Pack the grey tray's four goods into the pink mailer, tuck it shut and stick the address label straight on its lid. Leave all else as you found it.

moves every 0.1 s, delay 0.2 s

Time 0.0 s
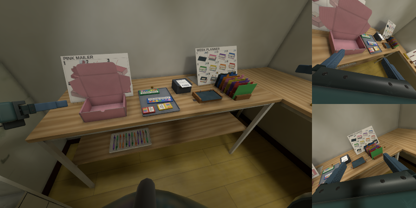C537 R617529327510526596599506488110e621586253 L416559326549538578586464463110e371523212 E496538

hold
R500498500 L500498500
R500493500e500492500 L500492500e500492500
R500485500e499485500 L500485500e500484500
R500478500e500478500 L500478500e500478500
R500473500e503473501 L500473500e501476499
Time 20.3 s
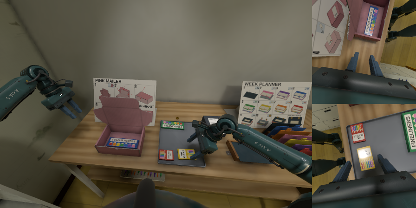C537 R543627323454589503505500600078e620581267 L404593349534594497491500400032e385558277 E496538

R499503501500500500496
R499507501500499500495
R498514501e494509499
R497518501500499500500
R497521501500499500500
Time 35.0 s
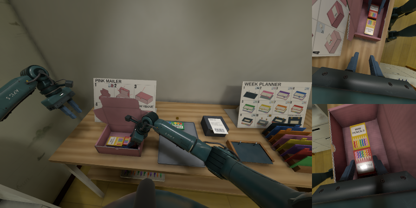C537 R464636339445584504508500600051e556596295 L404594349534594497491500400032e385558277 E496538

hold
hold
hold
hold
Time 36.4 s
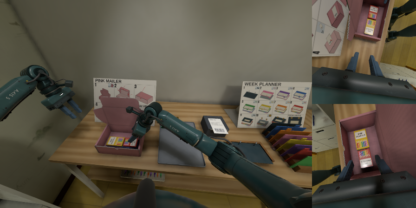C537 R470620339446584505508500600064e562593298 L404593349534594497491500400032e385557277 E496538

R552508509500500500493e536502487
R549509517500500499493
R548510526499500499493
R545510530499501500493
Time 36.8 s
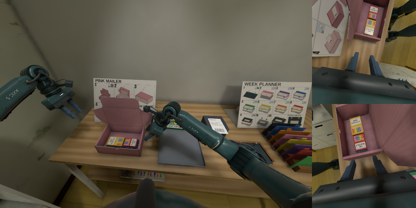C537 R490621340446584505509499600050e578594293 L404594349534594497491500400032e384558277 E496538

R546510533500501500493
R544509534500500499493
R545508535500500499493
R544508534500501500493
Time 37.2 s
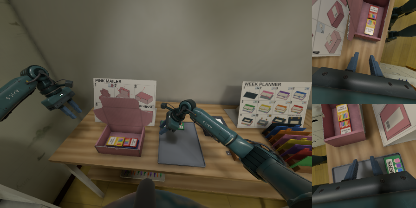C537 R509625352446584505509500600036e587591292 L404594349534594497491500400032e385558277 E496538

R541507531501501500493
R534506527501500499493
R524504519500500499500
R515503512
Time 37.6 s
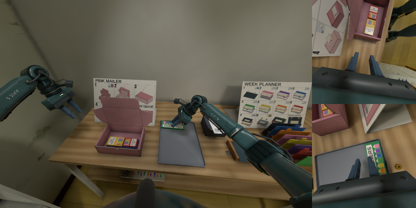C537 R527629366447584505510500600022e589586295 L404594349534594497491500400032e384558277 E496538

R507502505
R502500502
hold
hold
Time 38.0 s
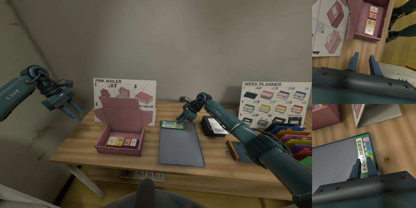C537 R535630372447585505510500600018e588583298 L404594349534594497491500400032e385558277 E496538

R497502500
R493504501
R488508501
R485510502
R485512502500501500500
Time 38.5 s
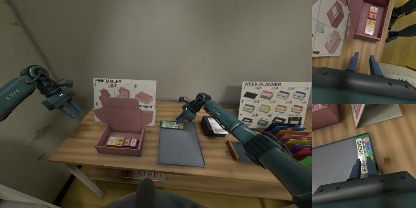C537 R533631372447585505510500600018e587583298 L404594349534594497491500400032e385558277 E496538

R486513502
R491513501
R496512500
R499508500
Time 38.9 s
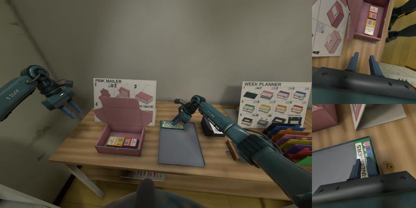C537 R527635373447585506511500599018e583585299 L404594349534594497491500400032e385558277 E496538

R499505500
hold
hold
R500503500
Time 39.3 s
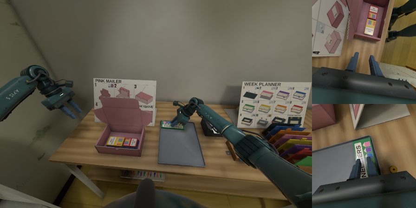C537 R526638373447585506511500599018e581585300 L404594349534594497491500400032e385558277 E496538

R500502500e497504499
hold
R499501499
R499501497
R499501495
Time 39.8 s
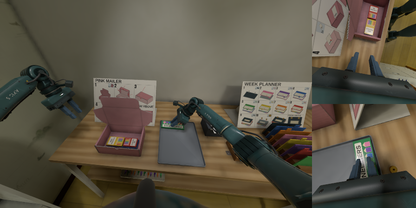C537 R526638373447585506511500599018e581586299 L404594349534594497491500400032e385558277 E496538

R500501491
R499501489
R499501490
R499501493
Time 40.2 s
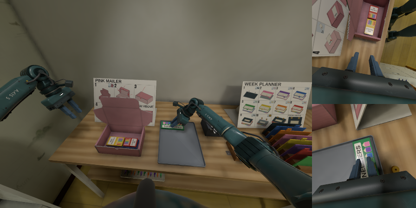C537 R526638371447585506511500599018e582587298 L404593349534594497491500400032e385557277 E496538

R500501496
hold
hold
hold
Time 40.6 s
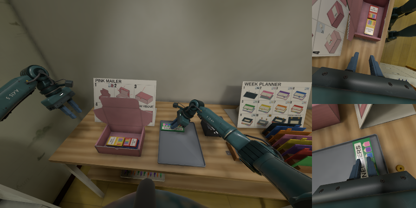C537 R526638368447585506511500599018e584588296 L404593349534594497491500400032e385557277 E496538

R500499500
R500495500500500500540
R502488500500500500540
R504481501500500500540
R507478501501500501540
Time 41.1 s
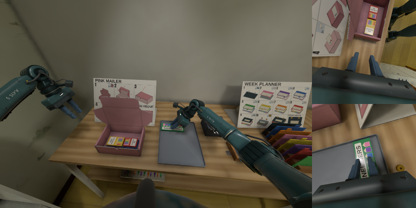C538 R526637368447585506511500599027e585588296 L404593349534594497491500400032e385557277 E496538

R508479501500500501540
R508484500500500501532
R506489501
R504494500
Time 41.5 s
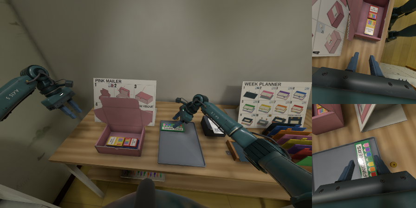C537 R529628368447584506511500599063e588586296 L404593349534594497491500400032e385557277 E496538

hold
hold
hold
R499504501500500500496
R497508501500500500495
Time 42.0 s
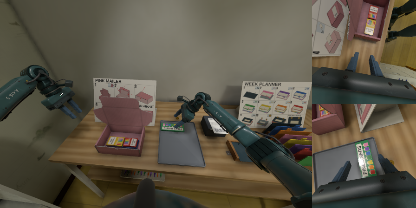C537 R530626368446584506511500599081e590585296 L404593349534594497491500400032e385557277 E496538

R495514501500499501500
R494518500500498501500
R494521500
R495521500500499500500
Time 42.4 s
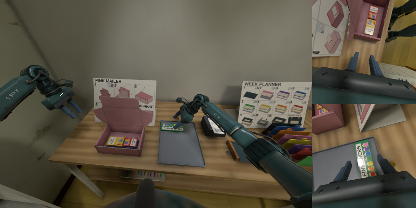C537 R529630368445584506510500600076e588586296 L404593349534594497491500400032e385557277 E496538

R497519500500499500500
R499515500
R500509501
R499506501
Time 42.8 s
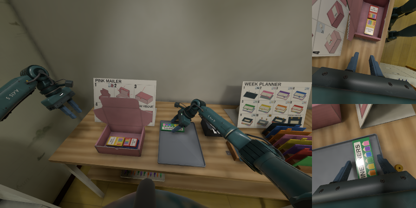C537 R527638368445584504508500600076e585588296 L404593349534594497491500400032e385557277 E496538

hold
R500501500
hold
R501500500500500500493
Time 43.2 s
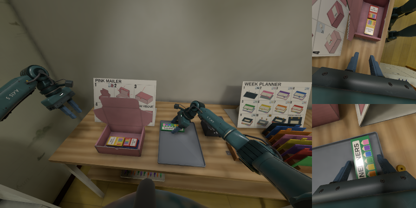C537 R527640369445584505508500600076e584588296 L404593349534594497491500400032e385557277 E496538

hold
R500500500500500500493
R500499500500500500493
hold
R500500500500500500493
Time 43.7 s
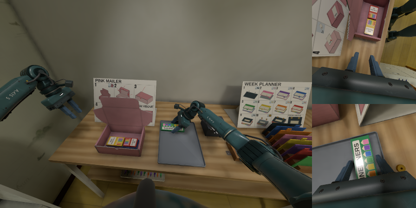C537 R527640369445584505508500600065e584588296 L404593349534594497491500400032e385557277 E496538

hold
R500500500500500500493
hold
R500500500500500500493
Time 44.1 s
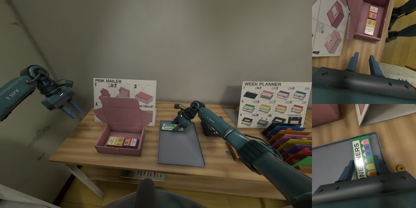C537 R527640369445584505508500600057e584588296 L404593349534594497491500400032e385557277 E496538

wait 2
R500496500
R499491499
R498484496
R496480490
R492478480
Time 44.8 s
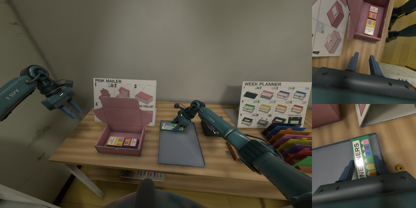C538 R527639368445584505508500600056e584588296 L404593349534594497491500400032e385557277 E496538

R487478471e514506487
R480480464e512508485
R473482461e508508487
R466484463e500507493
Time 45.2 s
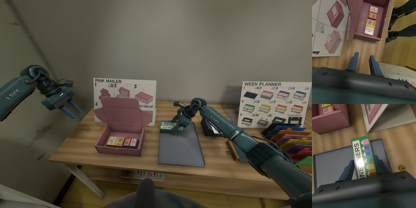C537 R524630361446584505508500600056e590588293 L404593349534594497491500400032e385557277 E496538

R460485470e490507500
R454485477
R449485481
R448486485
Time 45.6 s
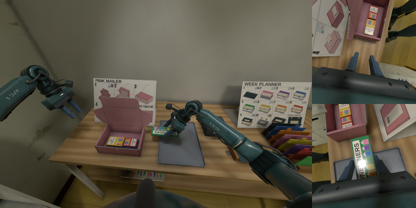C537 R511623346446584505508500600056e590592289 L404594349534594497491500400032e384558277 E496538

R447488488
R447492492
R446496496
R444500501e452497510
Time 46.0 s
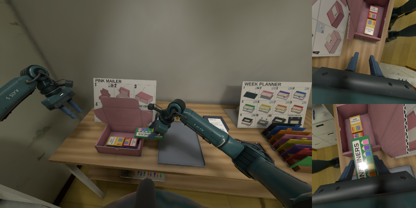C537 R489617339446584504508500600056e578592295 L404593349534594497491500400032e385557277 E496538

R445502504e450495508
R451503504
R458503504
R469503504
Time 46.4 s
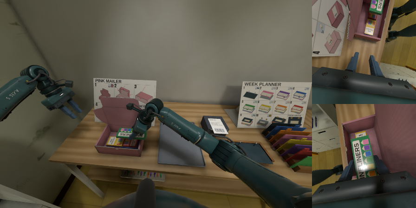C537 R467617339446584504508500600056e559591299 L404594349534594497491500400032e385558277 E496538

R480502503
R491501502
hold
hold
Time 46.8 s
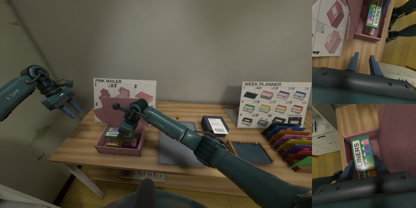C537 R453618340446584504508500600056e546588300 L404594349534594497491500400032e385558277 E496538

hold
R501504500
R501509499
R502517499
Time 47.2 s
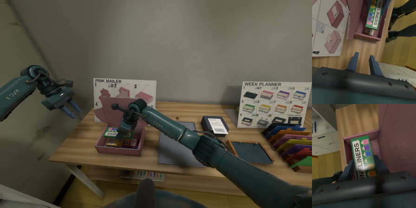C537 R452618340445584505508500600056e546587301 L404594349534594497491500400032e385558277 E496538

R502523499499500500500
R502527499
R502526499
R502522499
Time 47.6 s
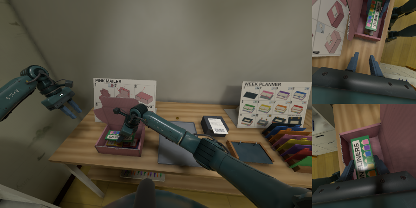C537 R453626340445584504508501600056e546590299 L404594349534594497491500400032e385558277 E496538

R501516500
R500510500
R499505500500500500514
R500502500
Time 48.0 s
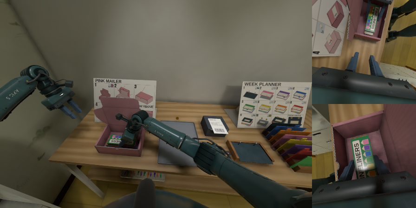C537 R453634340445584504508501600056e546592297 L404594349534594497491500400032e385558277 E496538

hold
hold
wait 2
R500495500 L501500501
R500489500 L502500503
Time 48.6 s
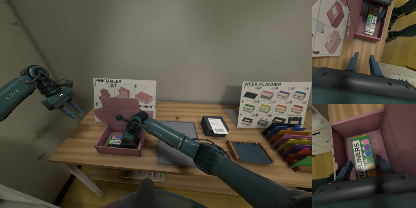C537 R453635340445584504508501600070e546592297 L404594349534594497491500400032e385558277 E496538

R500480500e500497503 L504499505
R501472500e501495505 L505499506
R506464499500500499500e505492508 L506498507
R513460498500500498493e510490510 L507498509
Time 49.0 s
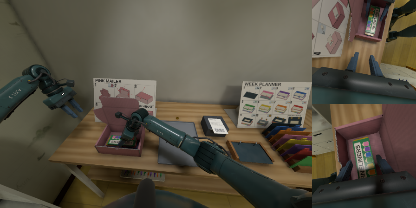C537 R453629340445584504508501600070e547592297 L405593350534594497491500400032e385557278 E496538

R521462496500500497500 L508498510
R529463495499500495493 L508499510
R536465497499500494493 L508499510
R540468500499500494493 L507498509
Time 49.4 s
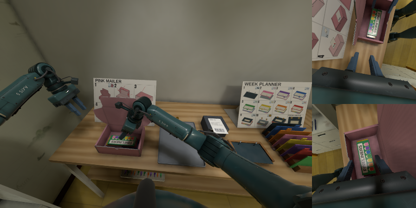C537 R460613339448585504508500600060e550588301 L408593354534594497491500400032e388557281 E496538

R543471505499500494493 L507498509
R543473512499499494493 L508498510500499500500
R541478519499499494493e516483509 L508499510
R538482525499500494493e512483508 L507499510
